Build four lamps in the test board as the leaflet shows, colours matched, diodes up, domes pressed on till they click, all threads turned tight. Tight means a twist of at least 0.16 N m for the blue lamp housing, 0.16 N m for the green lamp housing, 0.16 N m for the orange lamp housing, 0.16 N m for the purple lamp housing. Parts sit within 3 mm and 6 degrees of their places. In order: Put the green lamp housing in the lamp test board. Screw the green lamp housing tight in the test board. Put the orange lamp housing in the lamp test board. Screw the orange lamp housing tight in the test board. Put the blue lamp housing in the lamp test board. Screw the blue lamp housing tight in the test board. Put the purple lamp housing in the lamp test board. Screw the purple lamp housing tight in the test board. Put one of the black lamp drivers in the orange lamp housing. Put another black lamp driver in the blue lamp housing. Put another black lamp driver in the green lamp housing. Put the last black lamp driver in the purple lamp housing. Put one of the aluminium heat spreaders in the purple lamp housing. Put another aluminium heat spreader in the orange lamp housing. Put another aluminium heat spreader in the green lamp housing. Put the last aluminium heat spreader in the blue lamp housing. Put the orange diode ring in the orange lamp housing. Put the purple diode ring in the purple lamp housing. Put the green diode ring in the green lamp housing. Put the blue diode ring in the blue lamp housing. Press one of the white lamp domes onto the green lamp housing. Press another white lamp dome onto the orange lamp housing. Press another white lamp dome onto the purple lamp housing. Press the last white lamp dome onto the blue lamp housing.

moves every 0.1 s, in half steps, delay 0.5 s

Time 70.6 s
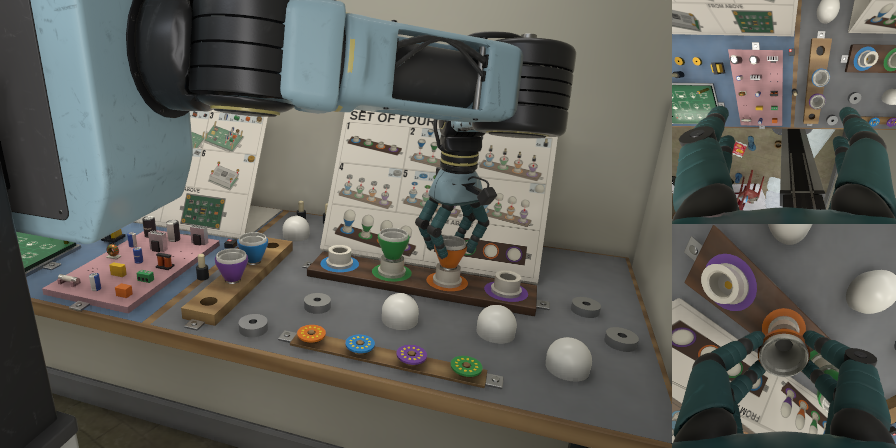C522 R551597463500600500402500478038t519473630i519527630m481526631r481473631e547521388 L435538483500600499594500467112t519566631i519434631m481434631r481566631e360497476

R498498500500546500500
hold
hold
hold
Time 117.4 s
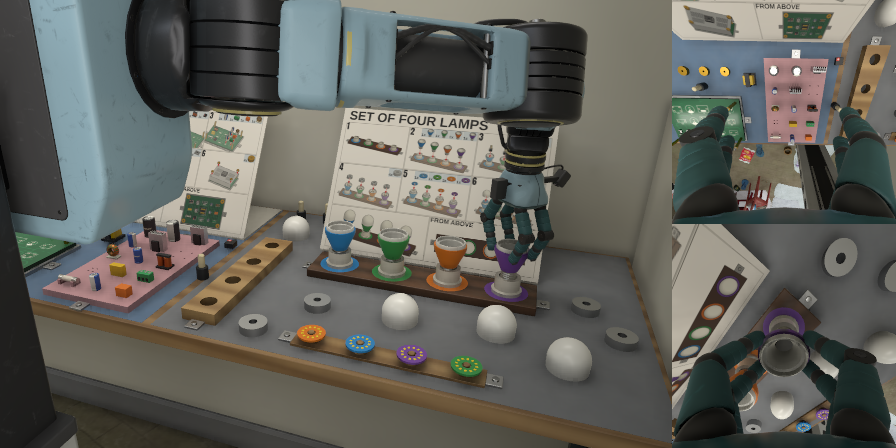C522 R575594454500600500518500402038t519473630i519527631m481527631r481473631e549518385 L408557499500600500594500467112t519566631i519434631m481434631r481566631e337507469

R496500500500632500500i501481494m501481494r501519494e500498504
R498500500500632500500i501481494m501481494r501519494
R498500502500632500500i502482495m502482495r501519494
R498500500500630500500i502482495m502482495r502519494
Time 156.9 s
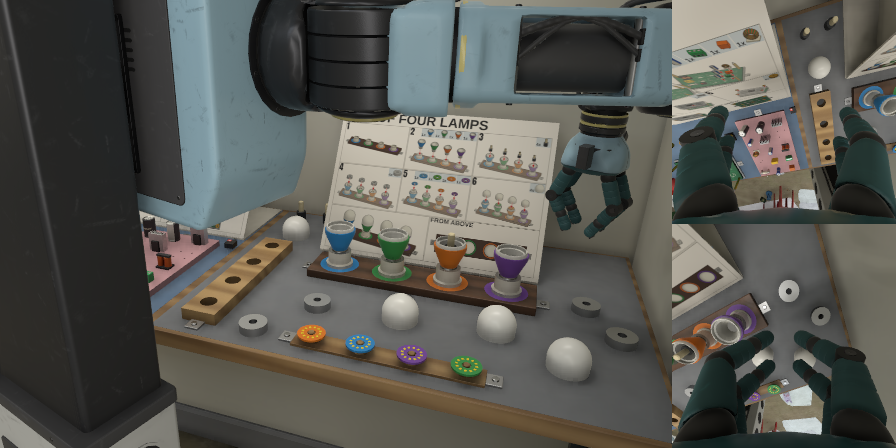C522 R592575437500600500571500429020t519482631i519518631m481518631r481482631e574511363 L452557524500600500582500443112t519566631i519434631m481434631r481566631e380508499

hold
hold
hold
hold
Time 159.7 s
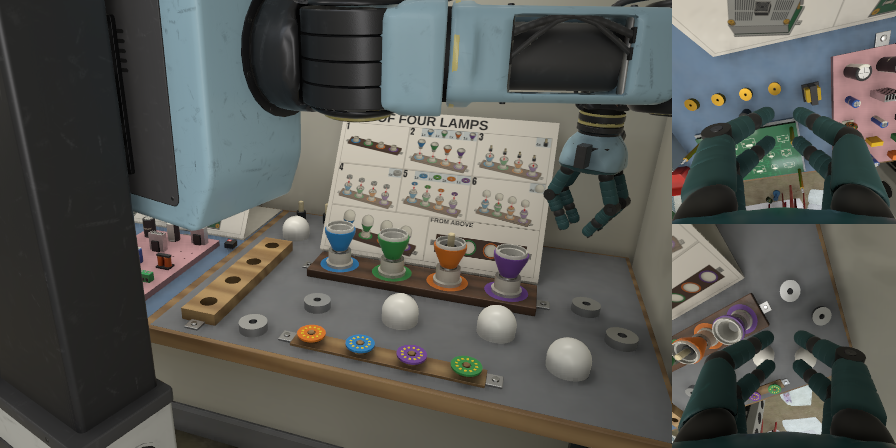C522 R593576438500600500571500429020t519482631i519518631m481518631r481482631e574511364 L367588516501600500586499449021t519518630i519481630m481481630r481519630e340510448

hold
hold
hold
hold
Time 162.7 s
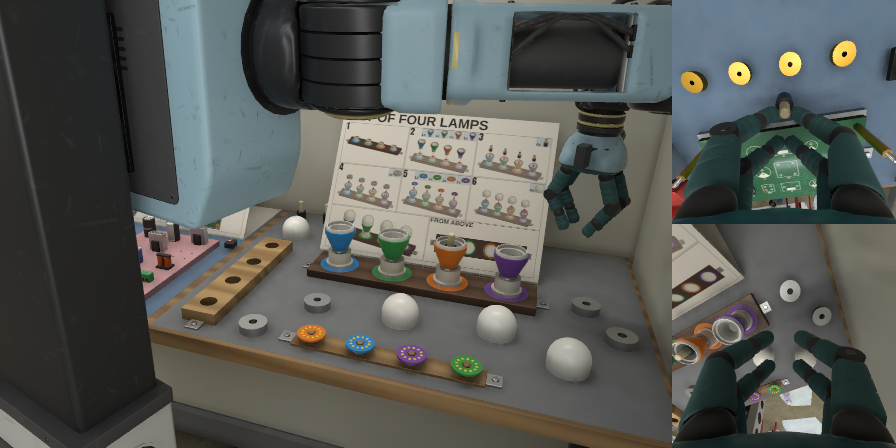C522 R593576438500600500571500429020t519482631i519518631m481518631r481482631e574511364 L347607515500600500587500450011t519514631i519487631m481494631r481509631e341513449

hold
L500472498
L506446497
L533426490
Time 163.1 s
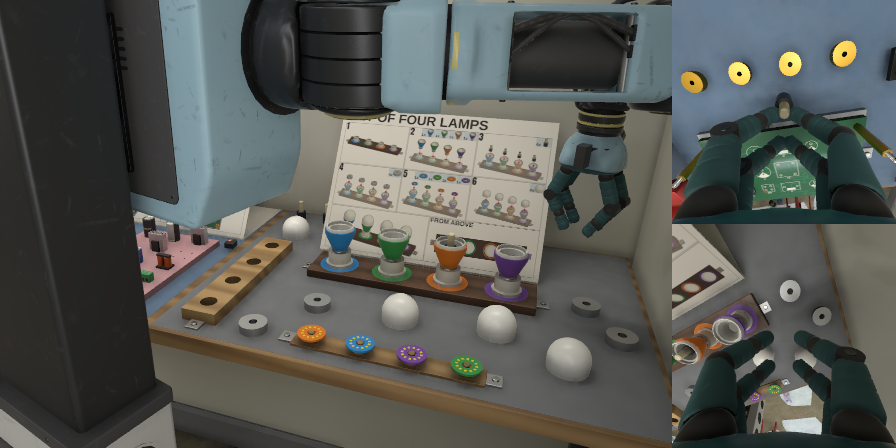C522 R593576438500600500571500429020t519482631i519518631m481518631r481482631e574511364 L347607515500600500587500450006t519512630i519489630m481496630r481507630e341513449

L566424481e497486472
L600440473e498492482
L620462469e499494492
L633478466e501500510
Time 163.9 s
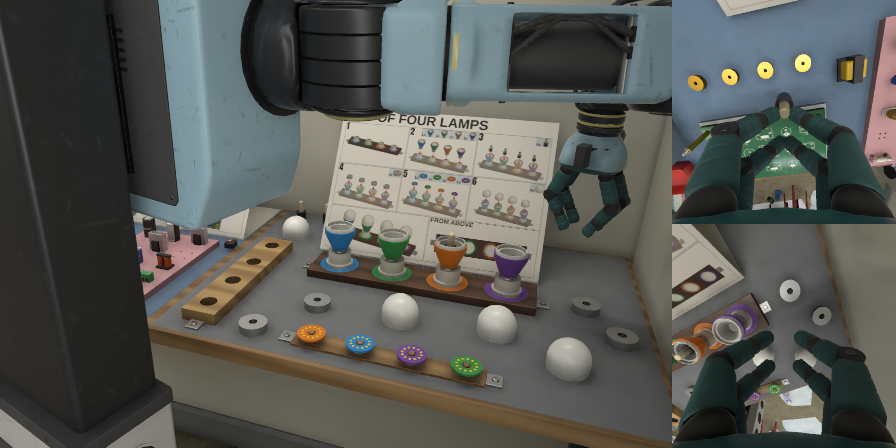C522 R593576438500600500571500429020t519482631i519518631m481518631r481482631e574511364 L362592511499600500587501450006t519512630i519489630m481496630r481507630e340510443

L637486463e520514575
L635484465e528516588
L635484463e539514601
L635484463
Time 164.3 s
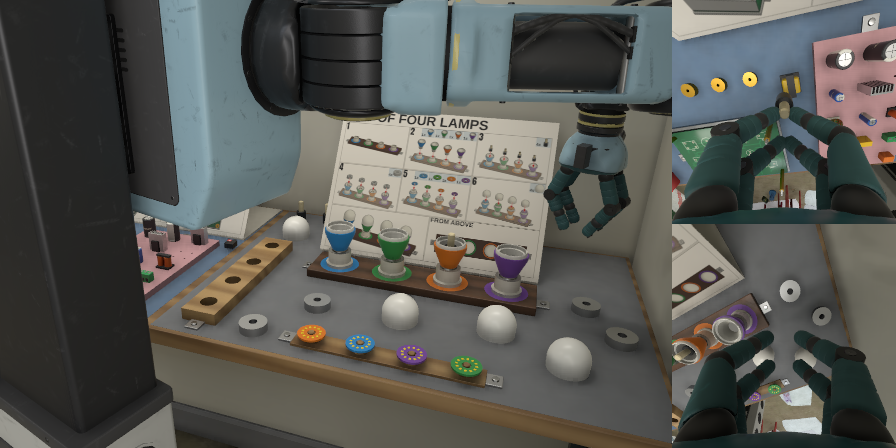C522 R593576438500600500571500429020t519482631i519518631m481518631r481482631e574511364 L385590505499600500587501450006t519512630i519489630m481496630r481507630e341509449

L635486463
L635486465
L635486465
L635484465e617504610
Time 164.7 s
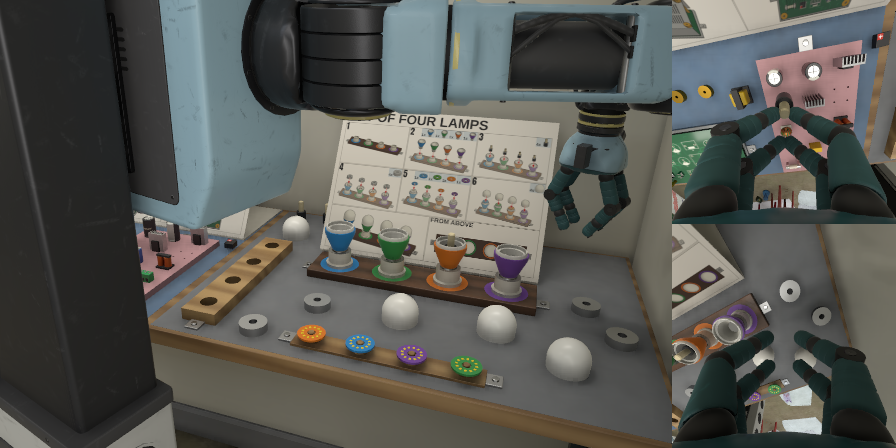C522 R593576438500600500571500429020t519482631i519518631m481518631r481482631e574511364 L409587499499600500587501450006t519512630i519489630m481496630r481507630e345512464

L637484463e630502599
L635484463500498498500e635498586
L635484463e645502568
L635484465e647502553
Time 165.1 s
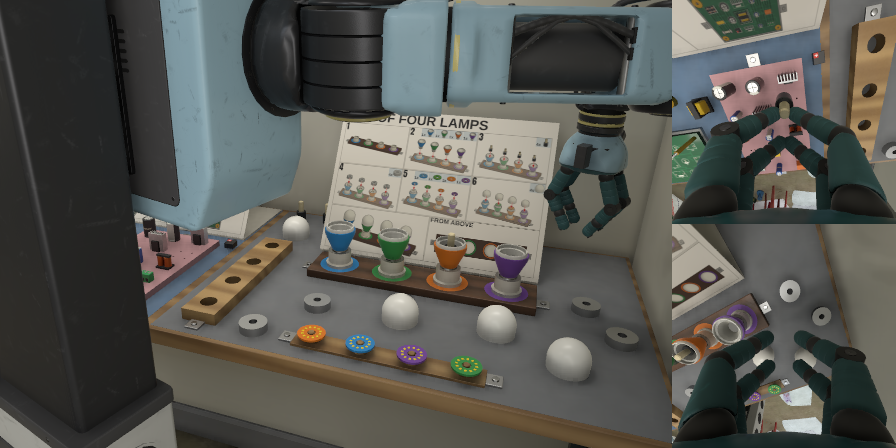C522 R593576438500600500571500429020t519482631i519518631m481518631r481482631e574511364 L432585493499600500587501450006t519512630i519489630m481496630r481507630e359514484

L635484465e649502537
L635486465e646502522
L635484465e644502508
L635484465e639500495
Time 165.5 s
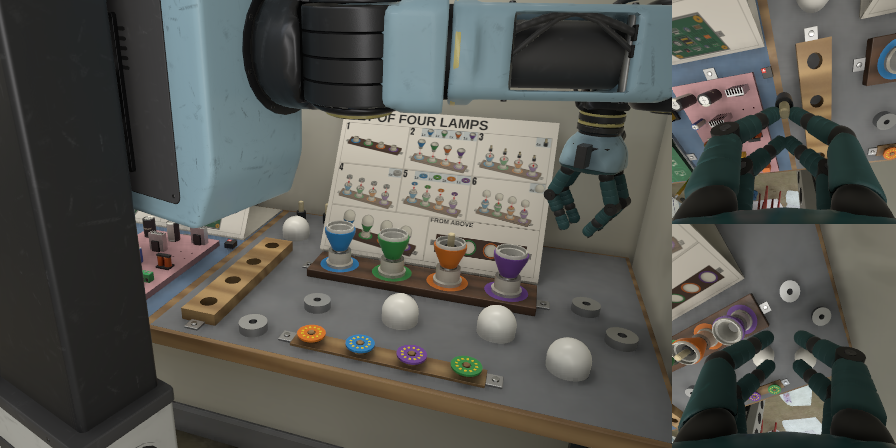C522 R593576438500600500571500429020t519482631i519518631m481518631r481482631e574511364 L456582487499600500587501451006t519512630i519489630m481496630r481507630e382514500

L631488464
L608502470
L579514479
L543514491
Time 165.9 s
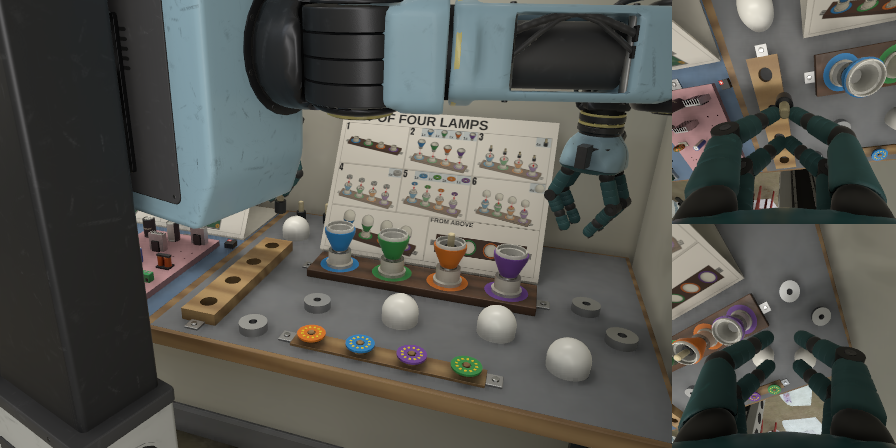C522 R593576438500600500571500429020t519482631i519518631m481518631r481482631e574511364 L483580481498600500587501451006t519512630i519489630m481496630r481507630e408515505

L516508498
hold
hold
L498500500
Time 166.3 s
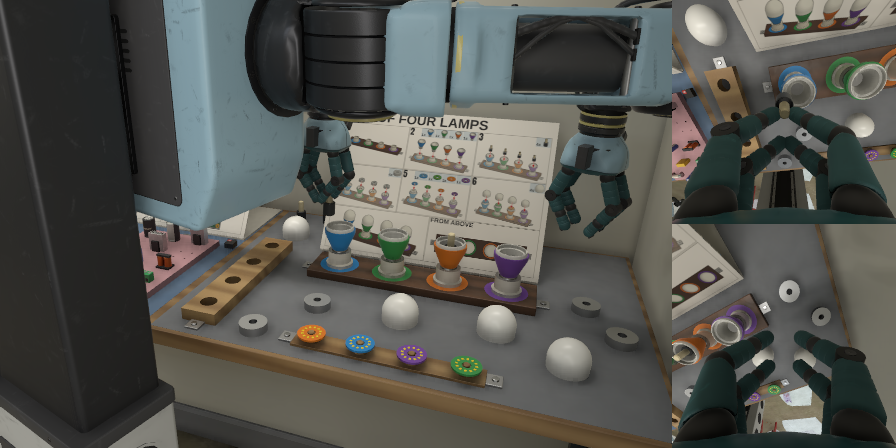C522 R594576437500600500571500429020t519482631i519518631m481518631r481482631e574511364 L500580476498600500587501451006t519512630i519489630m481496630r481507630e429515502

L498500500500500498500
hold
hold
hold
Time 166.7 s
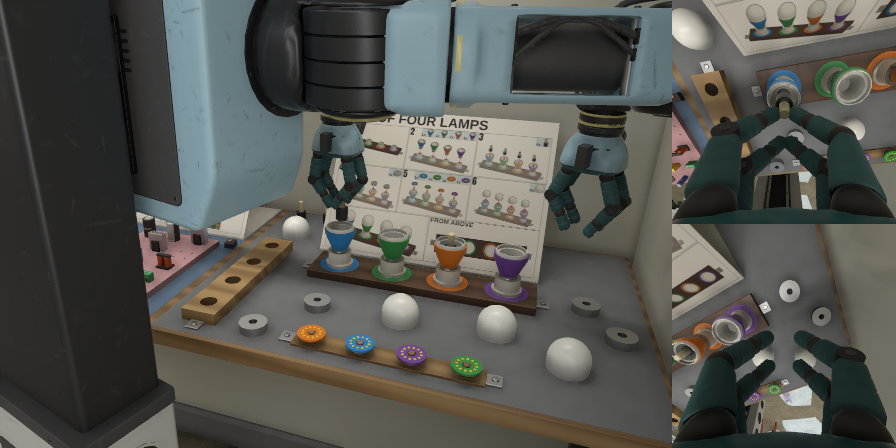C522 R593576438500600500571500429020t519482631i519518631m481518631r481482631e574511364 L502581476499600500587501451006t519512630i519489630m481496630r481507630e431516501

hold
hold
hold
hold
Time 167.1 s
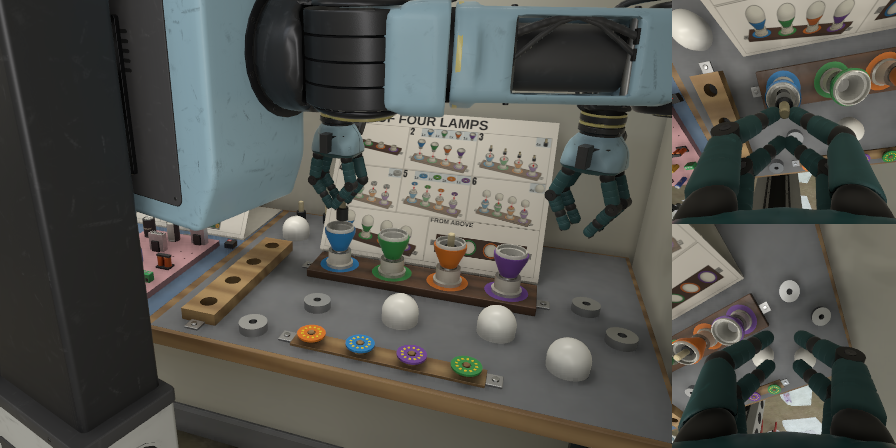C522 R593576437500600500571500429020t519482631i519518631m481518631r481482631e574511364 L502581476500600500587500451006t519512630i519489630m481496630r481507630e430516501

L496498502
hold
hold
L496500500
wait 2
L494512495
L493526493
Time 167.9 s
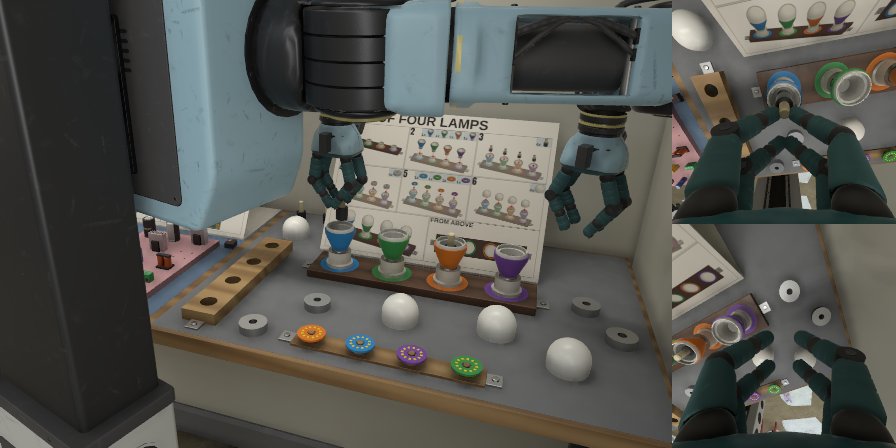C522 R593576438500600500571500429020t519482631i519518631m481518631r481482631e574511364 L502581476500600500587500451006t519512630i519489630m481496630r481507630e430516501

L493536493
L496540496
L496542498
L498538498
L496526500
hold
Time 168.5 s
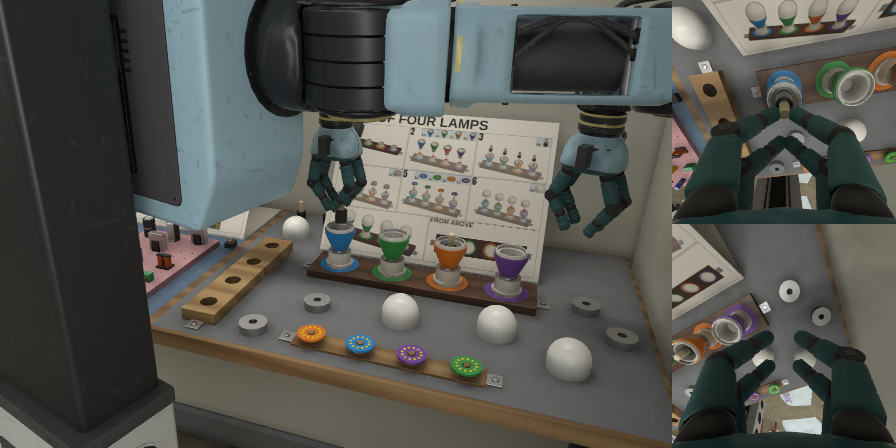C522 R593576438500600500571500429020t519482631i519518631m481518631r481482631e574511364 L501584475500600500587500451006t519512630i519489630m481496630r481507630e430518501

hold
hold
L498498500t500492497i500512495m500512494r500488495
Lt500497499i500504498m500504498r500496498
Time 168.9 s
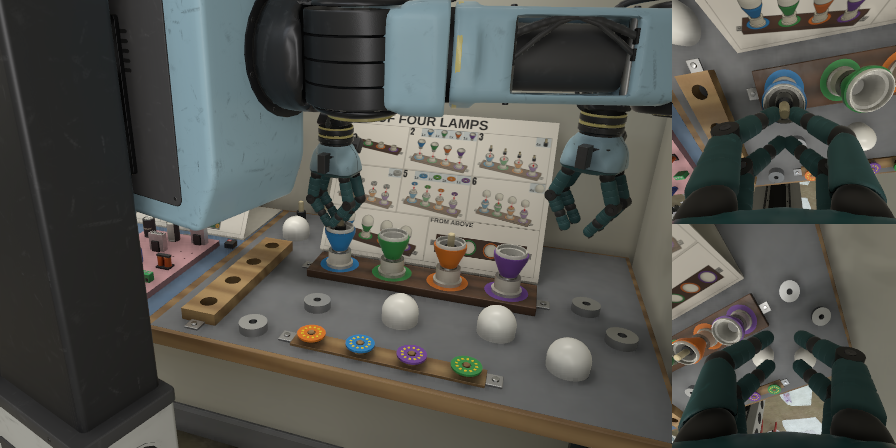C522 R593576438500600500571500429020t519482631i519518631m481518631r481482631e574511364 L501591475500600500587500451006t519512630i519489630m481496630r481507630e431521500

Lt500501500i500499500m500499500r500501500
Lt500503500i500497500m500497500r500503500
Lt500505500i500495500m500495500r500505500
Lt500507500i500493500m500489500r500508500
Lt500504500i500495500m500489500
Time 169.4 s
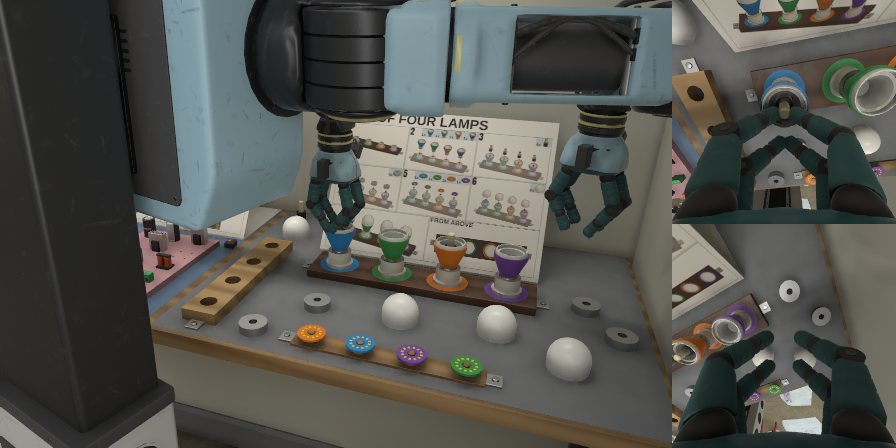C522 R593576438500600500571500429020t519482631i519518631m481518631r481482631e574511364 L501592475500600500587500451007t519512631i519488630m481496630r481508631e431521500

Li500498500r500506500
hold
hold
hold
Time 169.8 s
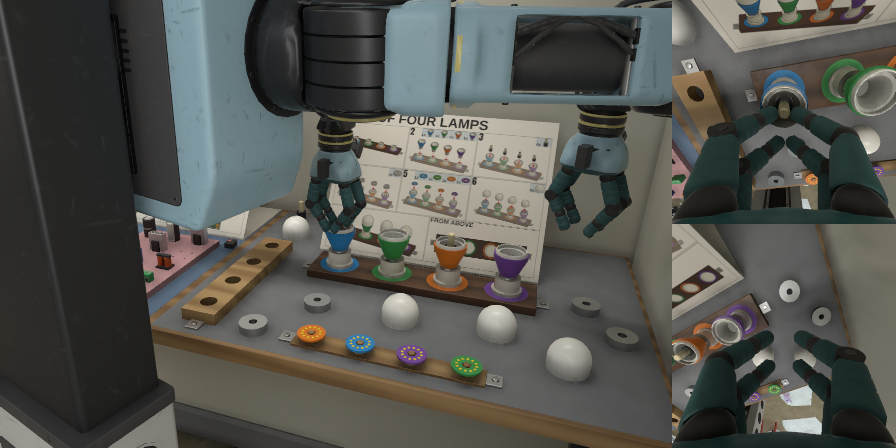C522 R593576438500600500571500429020t519482631i519518631m481518631r481482631e574511364 L501592475500600500587500451016t519517631i519484631m481491630r481512631e431521500

L496476500502500498500
L494452501506498497500
L472438517509486495500
L448442536509470495500t500502500i500497500m500496500r500503500
L421468558508454497500
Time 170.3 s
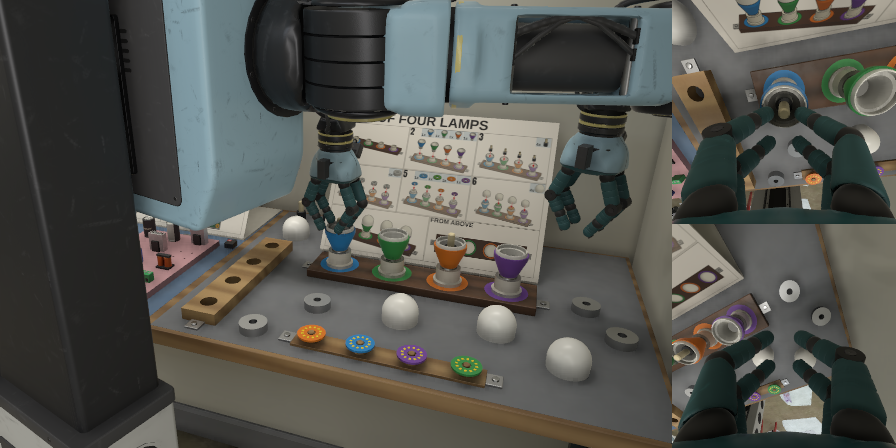C522 R593576438500600500571500429020t519482631i519518631m481518631r481482631e574511364 L501592475500600500587500451021t519519631i519482631m481483630r481518631e431521500

L406496570508444497500
L401518579508440499500
L402526584508440501500
L417528593508444501500e422498499
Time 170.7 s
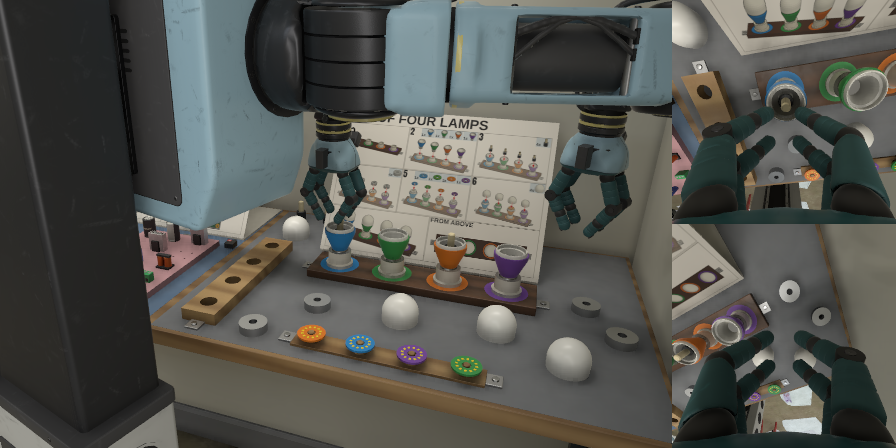C522 R594576437500600500571500429020t519482631i519518631m481518631r481482631e574511364 L498583478502600504590500457021t519519631i519482631m481482630r481518631e425517502

L436530604510452501500
L465528615508462501500
L489528619508474503500
L513528622
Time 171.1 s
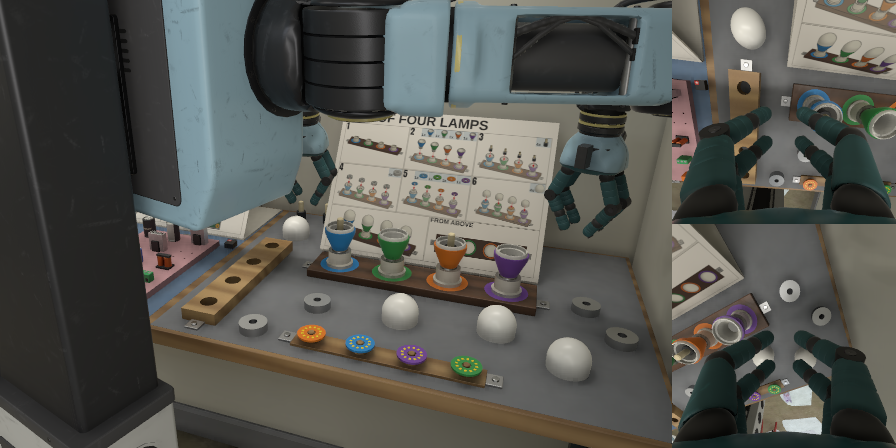C522 R593576438500600500571500429020t519482631i519518631m481518631r481482631e574511364 L484583489502600509599499485025t519521631i519479631m481479631r481521631e408516505

L527526622504494500500
L537526621
L538528613
L532532590502500498500
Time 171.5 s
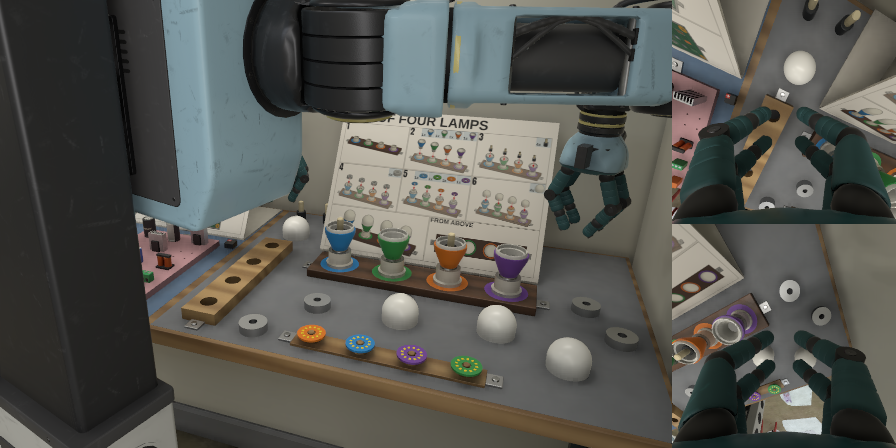C522 R593576437500600500571500429020t519482631i519518631m481518631r481482631e574511364 L474589507499599514599499513025t519521631i519479631m481479631r481521631e401516504

L523534563
L510526533
hold
L500504502
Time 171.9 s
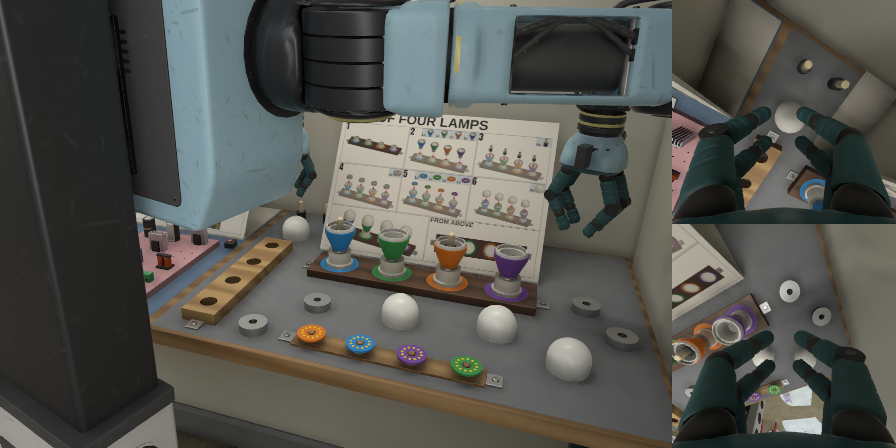C522 R593576438500600500571500429020t519482631i519518631m481518631r481482631e574511364 L480594531497599514598501518025t519521631i519479631m481479631r481521631e410519504

hold
hold
hold
hold
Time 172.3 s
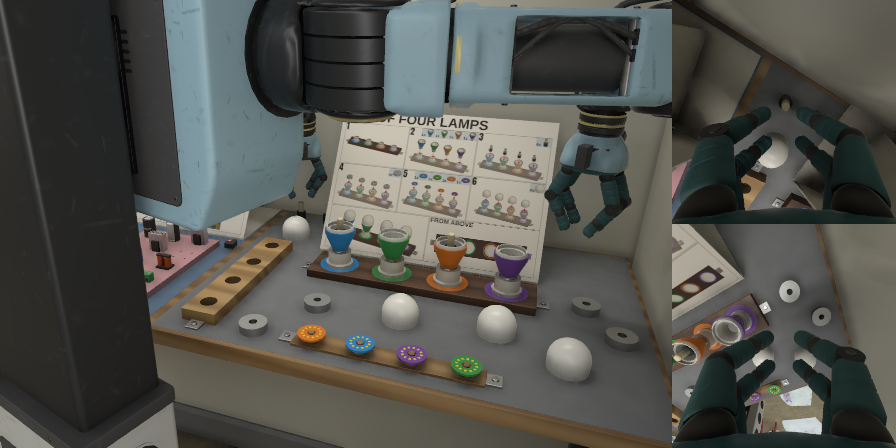C522 R593576438500600500571500429020t519482631i519518631m481518631r481482631e574511363 L483599540497599515598500518025t519521631i519479631m481479631r481521631e416522504

hold
L500498498
hold
hold
hold
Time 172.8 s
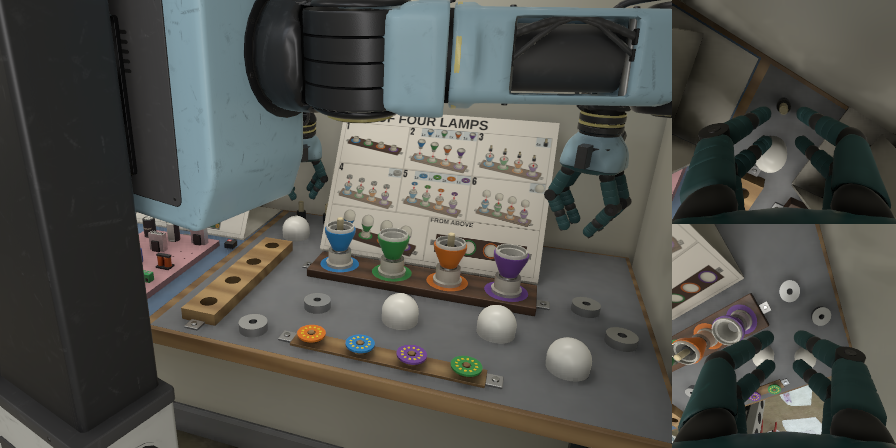C522 R593576438500600500571500429020t519482631i519518631m481518631r481482631e574511363 L483599540498599515598500518025t519521631i519479631m481479631r481521631e416522504

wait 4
L497516494
L495532489
L495544489
L497544494
L498532498500500500500
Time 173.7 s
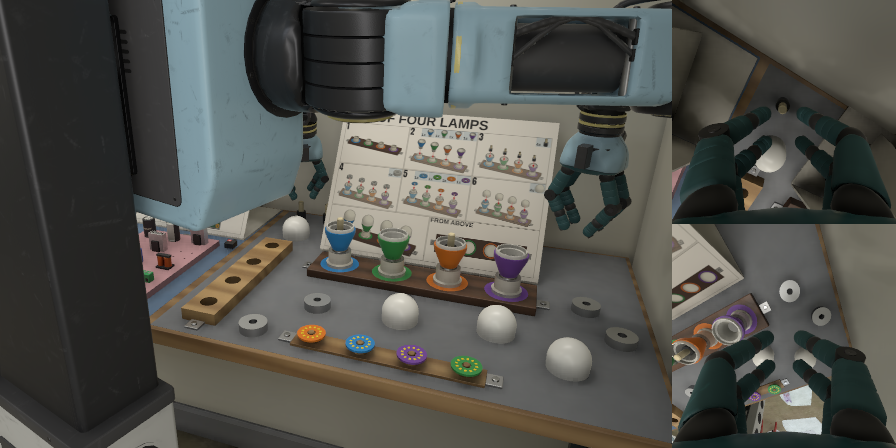C522 R593576438500600500571500429020t519482631i519518631m481518631r481482631e574511363 L483599540498599515598500518025t519521631i519479631m481479631r481521631e416522504

hold
hold
Lt500496500i500504500m500504500r500496500
hold
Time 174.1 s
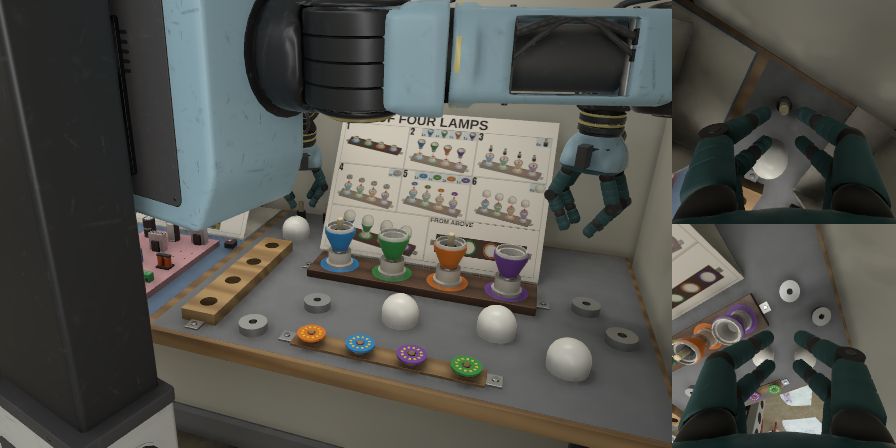C522 R593576438500600500571500429020t519482631i519518631m481518631r481482631e574511363 L483606538498599515598500518025t519521631i519479631m481479631r481521631e417525503

Lt500496500
Lt500496500i500504500m500504500r500496500
Lt500496500i500504500r500496500
Lt500496500m500504500r500496500
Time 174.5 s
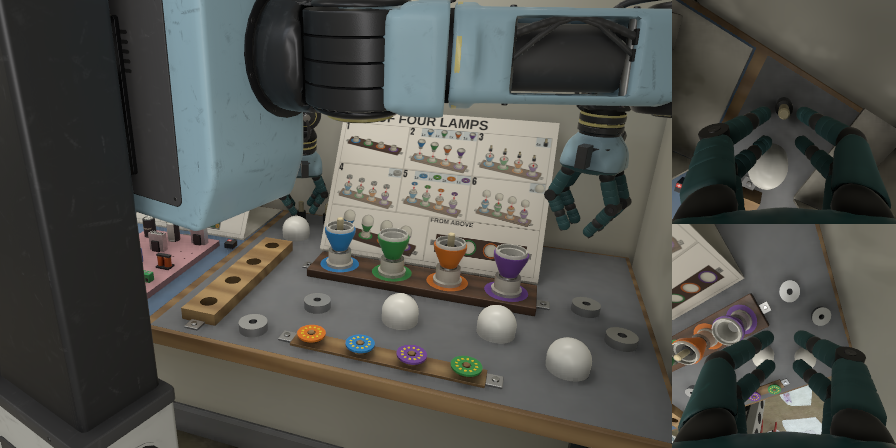C522 R593576438500600500571500429020t519482631i519518631m481518631r481482631e574511363 L483608538497599515598500518024t519520631i519479631m481479631r481520631e418526503

Lt500496500i500504500m500504500r500496500
Lt500496500i500504500r500496500
Lt500498500m500504500r500496500
Lt500501500i500499500r500496500
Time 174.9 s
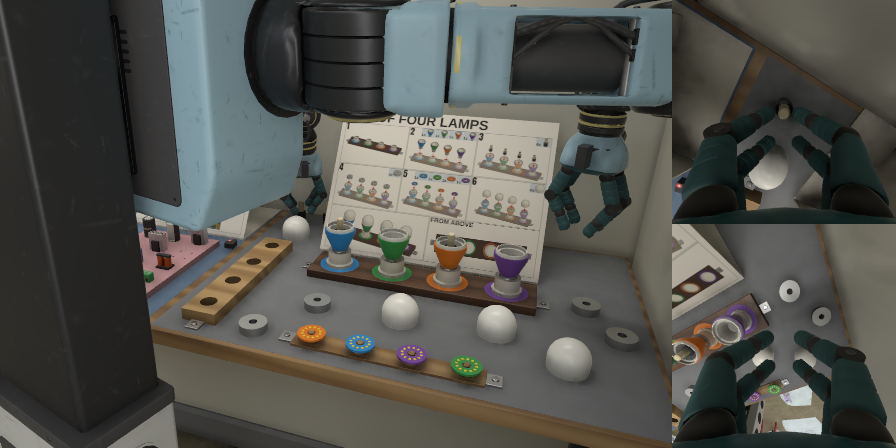C522 R593576438500600500571500429020t519482631i519518631m481518631r481482631e574511363 L483608539497599515598500518014t519515631i519484631m481484631r481516631e418526503

Lm500504501r500496501
Lm500504501r500496501
Lm500504500r500496500
Lm500505500r500496500
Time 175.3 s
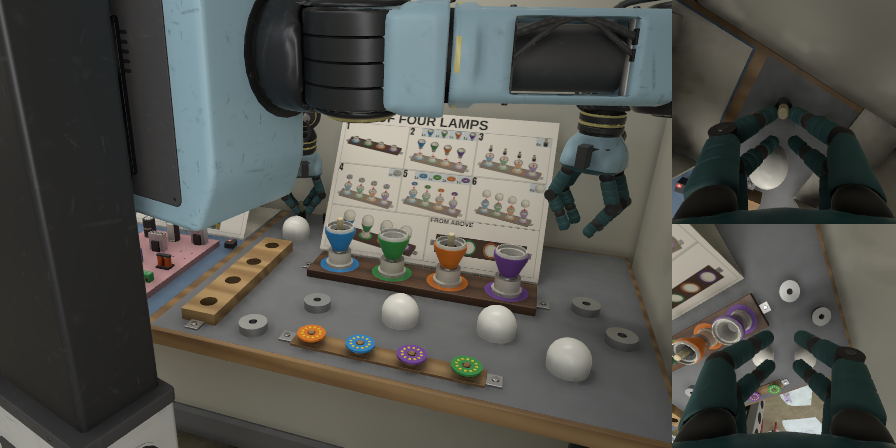C522 R593576438500600500571500429020t519482631i519518631m481518631r481482631e574511363 L483608538497599515598500518009t519512631i519486631m481488631r481511631e418526503

Lt500497499i500505499m500505498r500495498
Lt500492497i500512496m500511495r500489495
Lt500495500i500505500m500503499r500498499
Lt500498500i500504499m500506498r500494498
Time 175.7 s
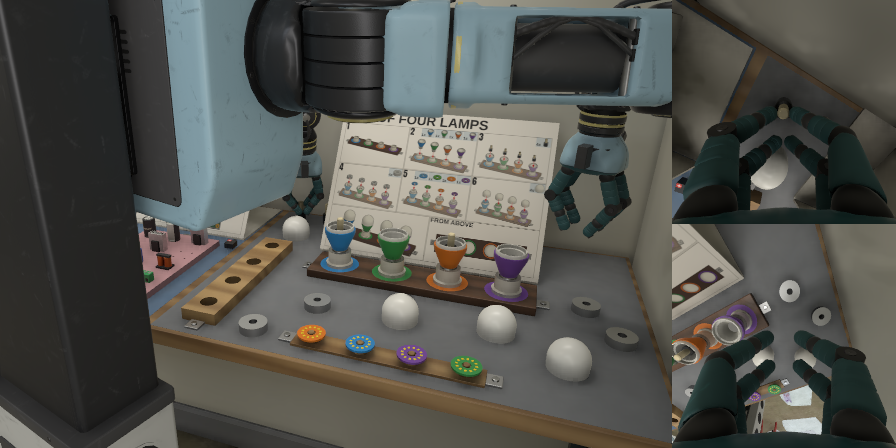C522 R593576438500600500571500429020t519482631i519518631m481518631r481482631e574511364 L483608539497599515598500518011t519513631i519485631m481492631r481507631e418526503

Lt500494497i500510495m500512494r500488494
Lt500490494i500518491m500518490r500481490
Li500517492
Lt500489496m500518491r500481490
Lt500490496
hold
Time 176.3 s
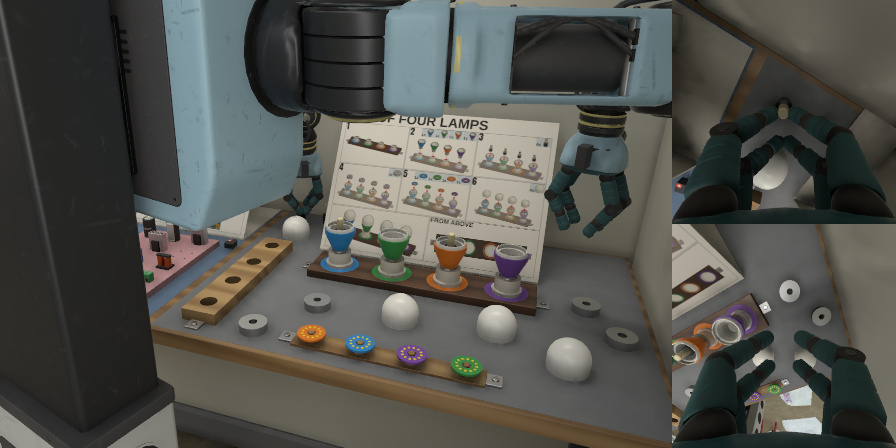C522 R593576438500600500571500429020t519482631i519518631m481518631r481482631e574511363 L483608538497599515598500518008t519511631i519487631m481493631r481506631e418526503

hold
L496472496
L492446485
L481430456
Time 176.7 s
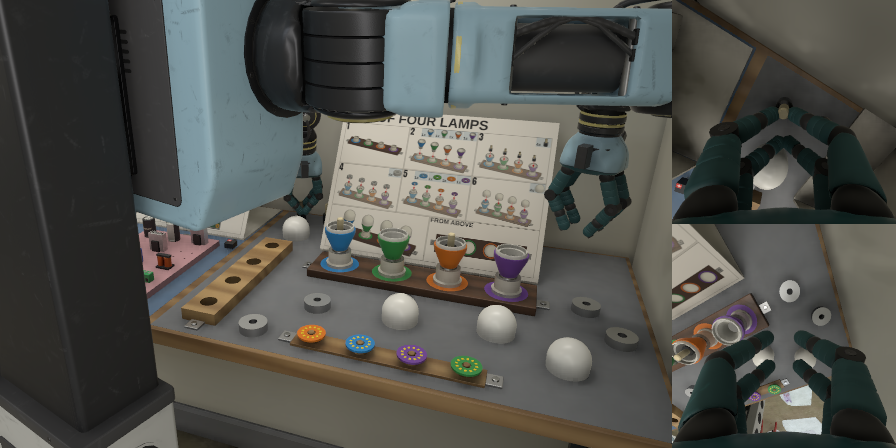C522 R593576438500600500571500429020t519482631i519518631m481518631r481482631e574511363 L483608539497599515598500518006t519511630i519488630m481494631r481505631e418526503

L471430420
L460440393e437466505
L455450378e443472502
L464456371e458478499
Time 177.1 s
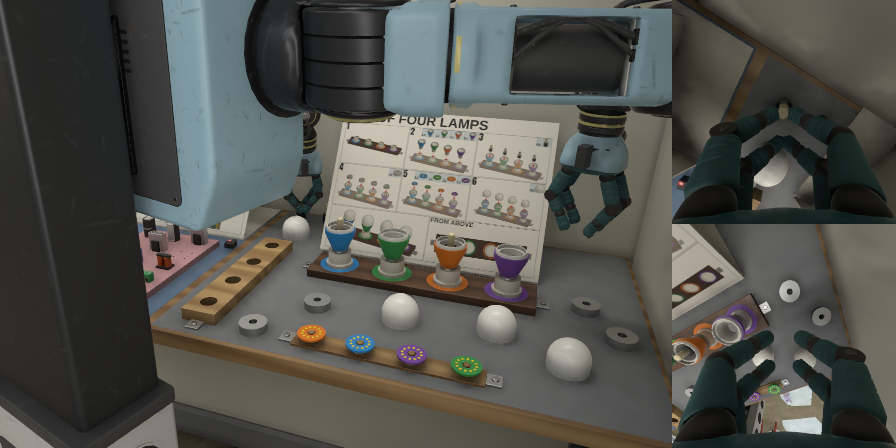C522 R593576438500600500571500429020t519482631i519518631m481518631r481482631e574511363 L483604538497599515598500518006t519511630i519488630m481494631r481505631e416524503

L480460371e484486500
L510456374e522486502
L541456382
L570454393
